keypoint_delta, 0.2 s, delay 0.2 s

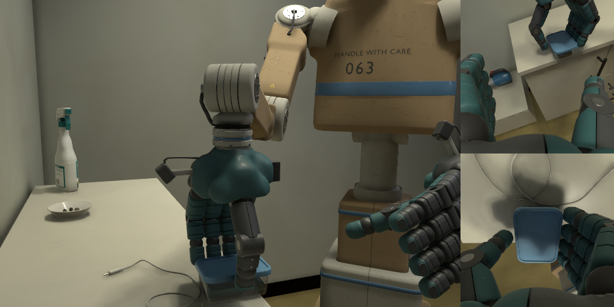R 3 252 590, 0 100 0, -32 0 95, 80, tips 0 -55 180, 43 51 184, 14 51 184, -14 51 184, -43 51 184. L 224 197 541, -90 40 -15, -8 19 98, 156, tips 0 97 181, 43 -93 184, 14 -93 184, -14 -93 184, -43 -93 184. Camera 302, 0 14 99, 100 0 0

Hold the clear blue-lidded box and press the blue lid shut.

R500500500493500521508500479t500512499i500494500m500494500r500494500l500494500 L501500500t500500500i500500500m500500500r500500500l500500500
